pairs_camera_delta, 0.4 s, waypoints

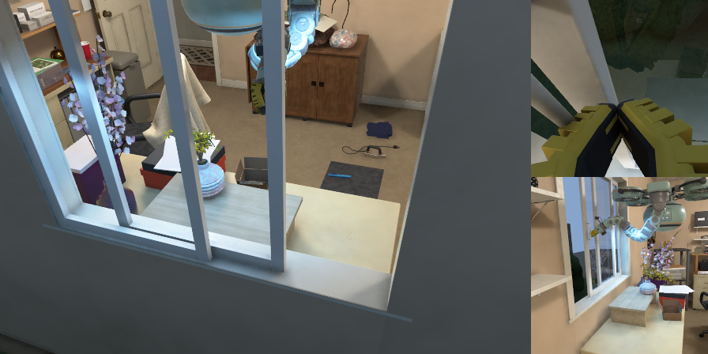R 4 -162 1010, -11 92 -37, -99 -6 14, 0. Camera 1216, -3 -81 -59

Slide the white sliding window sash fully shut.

position x=+148 y=+27 z=-46 rotation rx=-0.7 ry=-3.2 rz=-2.3 grip=+1
